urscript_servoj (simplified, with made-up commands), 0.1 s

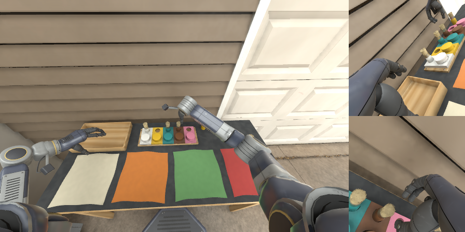R joints 18 58 -67 78 23 -80 54, 610 -67 136, 1 0 -100, 100 -9 1, 44, tips 15 17 124, 24 76 125, 6 76 125, -10 40 66, -21 39 60. L joints 96 43 -66 88 96 -77 -66, 441 388 152, 32 -27 -91, -69 58 -42, 96, tips 15 12 123, 21 -106 124, 4 -106 125, -13 -107 122, -28 -104 102. Torso joints 611. Base. Camera 114 -1 673, 70 -3 -72, -4 -100 0
right: servoj([0.3064, 1.0175, -1.1618, 1.3536, 0.4030, -1.3924, 0.9368])
right: rq_move(137)
right: set_thumb([0.015, 0.017, 0.124])
right: set_index([0.024, 0.076, 0.125])
right: set_middle([0.006, 0.076, 0.125])
right: set_ring([-0.010, 0.040, 0.066])
right: set_little([-0.021, 0.039, 0.060])
left: servoj([1.6832, 0.7424, -1.1487, 1.5308, 1.6686, -1.3379, -1.1486])
left: rq_move(0)
left: set_thumb([0.015, 0.012, 0.123])
left: set_index([0.021, -0.106, 0.124])
left: set_middle([0.004, -0.106, 0.125])
left: set_ring([-0.013, -0.107, 0.122])
left: set_little([-0.028, -0.104, 0.102])
set_torso([0.611])
set_base([0.000, 0.000, 0.0000])

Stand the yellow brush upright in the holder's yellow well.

right: servoj([0.4218, 1.0177, -1.1471, 1.3872, 0.4476, -1.3759, 0.8361])
right: rq_move(136)
right: set_thumb([0.015, 0.016, 0.124])
right: set_ring([-0.010, 0.040, 0.065])
right: set_little([-0.021, 0.040, 0.060])
left: servoj([1.6829, 0.7435, -1.1482, 1.5328, 1.6687, -1.3379, -1.1461])
